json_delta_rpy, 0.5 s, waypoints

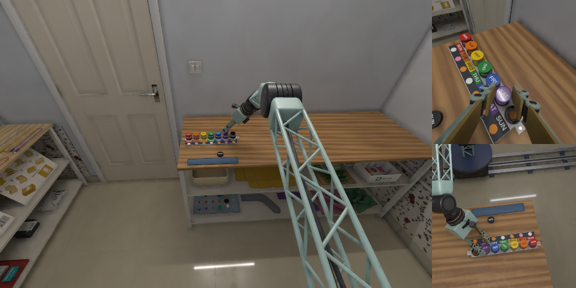R 1218 57 86, 37 44 -82, 77 -64 0, 41. Camera 66 204 870, 78 -5 -62, -6 -100 0

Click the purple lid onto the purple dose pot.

{"arm": {"position": {"x": -5.6, "y": -4.1, "z": -4.3}, "rotation": {"roll": 6.0, "pitch": -4.8, "yaw": -0.3}, "grip": 0.18}}
